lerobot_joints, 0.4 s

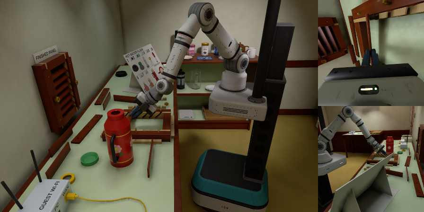R joints -57 42 108 -111 29 51, 497 482 873, 70 24 -67, -64 -22 -74, 6. Torso joints 484. Base. Camera -11 1323 1401, 35 -82 -44, -92 -38 -3
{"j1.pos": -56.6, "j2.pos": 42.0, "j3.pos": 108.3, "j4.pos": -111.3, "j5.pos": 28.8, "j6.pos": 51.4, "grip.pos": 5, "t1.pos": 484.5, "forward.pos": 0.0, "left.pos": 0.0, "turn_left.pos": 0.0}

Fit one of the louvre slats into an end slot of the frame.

{"j1.pos": -55.0, "j2.pos": 46.1, "j3.pos": 104.3, "j4.pos": -114.1, "j5.pos": 28.5, "j6.pos": 53.0, "grip.pos": 0, "t1.pos": 484.5, "forward.pos": 0.0, "left.pos": 0.0, "turn_left.pos": 0.0}
